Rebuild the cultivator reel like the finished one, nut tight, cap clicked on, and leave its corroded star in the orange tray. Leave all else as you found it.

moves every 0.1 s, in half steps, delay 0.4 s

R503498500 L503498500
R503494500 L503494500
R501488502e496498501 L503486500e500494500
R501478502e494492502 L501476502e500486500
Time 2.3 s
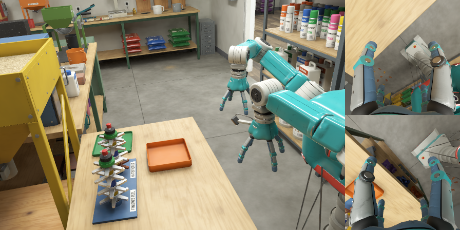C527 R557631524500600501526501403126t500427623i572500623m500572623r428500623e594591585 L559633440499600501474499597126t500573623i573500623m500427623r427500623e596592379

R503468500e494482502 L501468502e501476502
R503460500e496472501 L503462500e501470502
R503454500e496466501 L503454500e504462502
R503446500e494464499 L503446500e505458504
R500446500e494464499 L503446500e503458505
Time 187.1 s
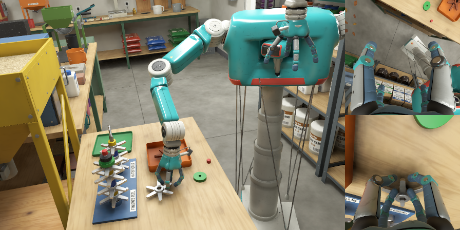C527 R483679466486598490486488402034t500476623i524500623m500524623r476500623e481593536 L587569474499600500402499518126t500573623i573500623m500427623r427500623e657532484

R500504503m500495500r505500500
Rt500504498i494500497m500494497r505500498
Rt500511493i484500490m500482490r516500491
R501498502498500504500t500515490i478500486m500476485r522500486
R501494502495500506500t500513493i482500490m500479488r519500489
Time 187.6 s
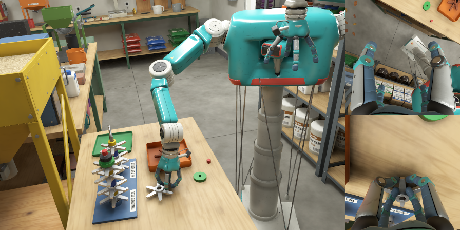C527 R482680465486598490486488402021t500483624i518500624m500518624r481500623e482594535 L587569474499600500402499518126t500573623i573500623m500427623r427500623e657532484

R501488502495500506500t500516490i477500485m500474483r524500484
R501482502t500518489i474500483m500471480r527500482
R501486502498500501500r528500481
R500492500498500501500
R500496503m500471479
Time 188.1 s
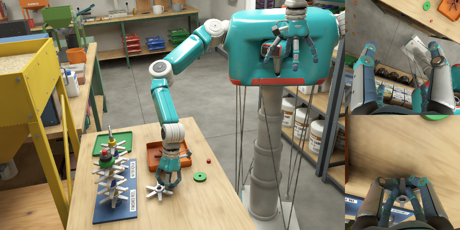C527 R482680465484598488487486402016t500486622i514500622m500516623r484500622e481594535 L587569473499600500402499518126t500573623i573500623m500427623r427500623e657532484

hold
hold
hold
R501476502
R498452504
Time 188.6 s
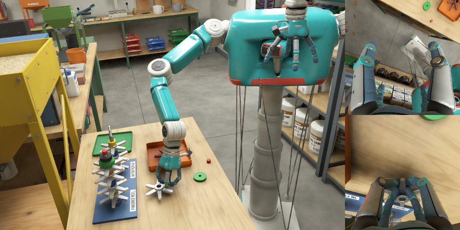C527 R482678465482597487487484402016t500487622i514500621m500516623r484500622e480593536 L587569474499600500402499518126t500573623i573500623m500427623r427500623e657532484

R488434511502500499500
R477426519
R469416525
R463410531e463440538
R460406533
R460406533499500498500
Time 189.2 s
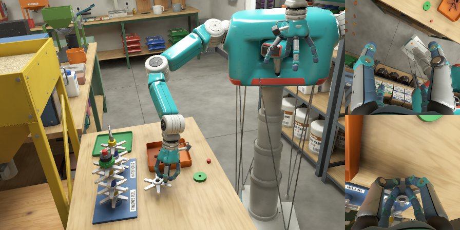C527 R481670466482598488487485402016t500487622i514500621m500516623r484500622e477589538 L587569474499600500402499518126t500573623i573500623m500427623r427500623e657532484

R460406533
R460406533i475501484m499470479r528501481
R462406532502500499500i475501484m499470478r528501480
R462408532
R458414535
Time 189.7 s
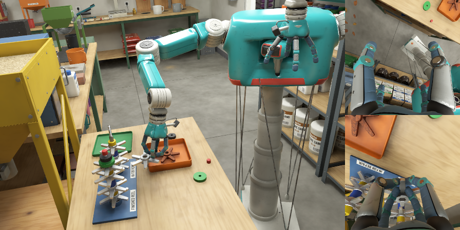C527 R471647473483598487487485402016t500487622i514500621m500516623r484500622e468574549 L587569474499600500402499518126t500573623i573500623m500427623r427500623e657532484

R453426538
R444448545
R434470552i475501484m499470478r528501480
R431492554i475501484m499470478r528501480
R435508551500498500500i475501484m499470478r528501480
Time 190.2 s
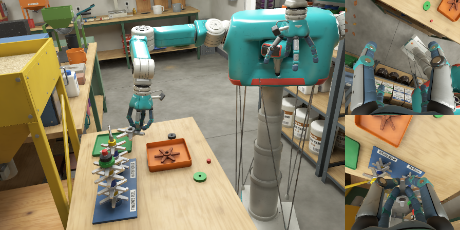C527 R461625481484598488486486402016t500487622i514500621m500516623r484500622e464561560 L587569474499600500402499518126t500573623i573500623m500427623r427500623e657532484

R449512541i475501484m499470478r529501480
R464508528500500500500i476502484m499470478r529501480
R483504514i476502484m498470478r529501480
R496500505i476502484m498470478r529502479
Ri476502484m498470478r529502479
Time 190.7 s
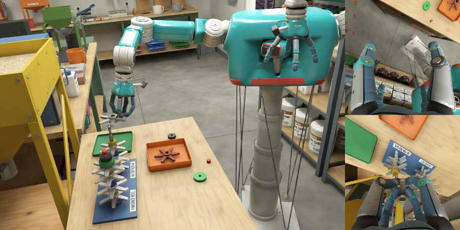C527 R443617494484598488487486402016t500487622i514500621m500516623r484500622e462554572 L587569474499600500402499518126t500573623i573500623m500427623r427500623e657532484

Ri476502484m498470478r529502479
Ri476502484m498470478r529502479
Ri476502484m498470478r529502479
Ri476502484m498470478r529502479
Ri476502485m498470478r529502479
R501498502i476502485m498470478r529502479
R498510501500496500500i476502485m498470478r529502479
R498524501500494500500i476502485m498470478r529502479
R498536501i476502485m498470478r529502479e499508491
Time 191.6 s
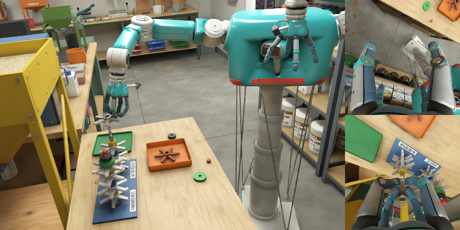C527 R438619498484598488487486402015t500487622i514500621m500516623r484500622e462554574 L587569474499600500402499518126t500573623i573500623m500427623r427500623e657532484

R500542500500498500500i476502485m498470478r529502479
R500548500502500499500i476502485m498470478r529502479
R501552502i476502485m498470478r529502479
R501544502i476502485m498470478r529502479
R500534503i476502485m498470477r529502479
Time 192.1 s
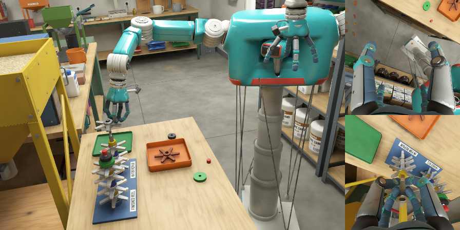C527 R437626498485598488489486401015t500487622i514500622m500516623r484500622e462555573 L587569474499600500402499518126t500573623i573500623m500427623r427500623e657532484

R500526503i476502485m498470477r529502479
R501520502i476502485m498470477r529502478
R500510500i476502486m498470478r529502479
Ri476503485m498470477r529502479
Ri476503485m498470477r529502479
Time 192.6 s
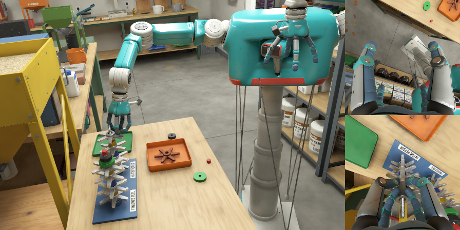C527 R437638498485598489489488401015t500487622i514500622m500516622r484500622e462561571 L587569474499600500402499518126t500573623i573500623m500427623r427500623e657532484

Rt499517490i476503485m498470478r529502480
Rt499517490i477503485m498470478r529502480
Rt499517490i477503486m498470478r529502480
Rt499517490i477503486m497470478r528502480
Ri477503486m497470478r528503480
R501498502t499513493i482502490m498476485r522502486
Rt500504498i494501497m499491496r508501496
Rt500499500i501500500m500501500r499500500
Rt500498500i502500500m500502500r498500500
Rt500497500i503500500m500503500r497500500
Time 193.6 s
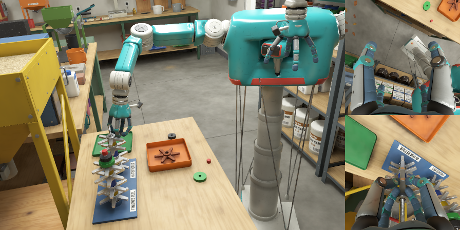C527 R437640498485598489489487401016t500487622i514500622m500516622r484500622e462562570 L587569474499600500402499518126t500573623i573500623m500427623r427500623e657532484

Rt500497500i503500500m500503500r497500500
Rm500503500r497500500
Rm500503500r497500500
Rm500503500r496500501
Rr496500501
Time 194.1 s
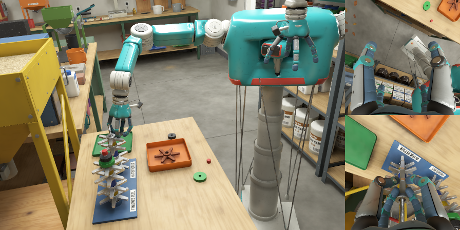C527 R438640498485598489489487401022t500483622i517500622m500518623r481500622e462562570 L587569474499600500402499518126t500573623i573500623m500427623r427500623e657532484

Rm500503501
Rm500503501r496500501
Rm500504501
Rr496500501
hold
R500498503t500497500i503500500m500506502r493500502
R507488507t500496500i504500500m500507502r492500502
R515478514r491500502
R520462518t500497500m500503500r496500501
R524454517500498497500t500494501i506500501m500503500r498500500
R531460510500496497500t500486501i514500501m500510500r492500500
R542476500502494499500t500485501i516500501m500512500r489500500
